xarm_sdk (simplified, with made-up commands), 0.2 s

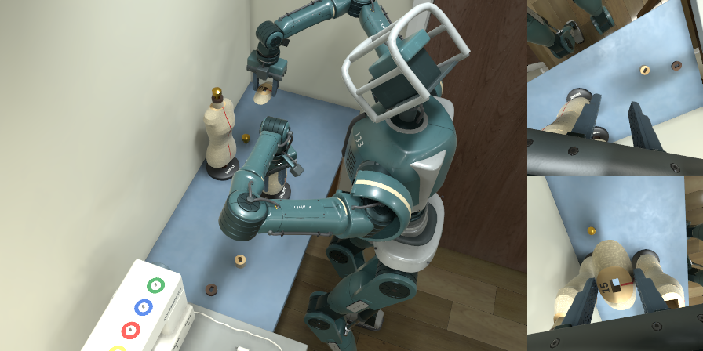R 465 -224 338, 6 0 -100, -100 4 -6, 49. L 322 105 324, 0 0 -100, 66 75 0, 38. Base. Camera 14 1032 1567, 21 -59 -78, -94 -34 0
right.set_servo_cartesian([465.5, -224.0, 338.2, -176.7, -0.2, -92.2])
right.set_gripper_position(382)
left.set_servo_cartesian([322.1, 105.0, 324.2, 179.9, 0.2, 138.3])
left.set_gripper_position(295)
base.move(0.0, 0.0, 0.0)

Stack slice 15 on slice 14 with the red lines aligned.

right.set_servo_cartesian([442.7, -185.0, 365.9, -176.8, -0.1, -91.4])
right.set_gripper_position(362)
left.set_servo_cartesian([322.0, 105.1, 324.3, 179.9, 0.2, 138.3])
base.move(0.0, 0.1, 0.0)
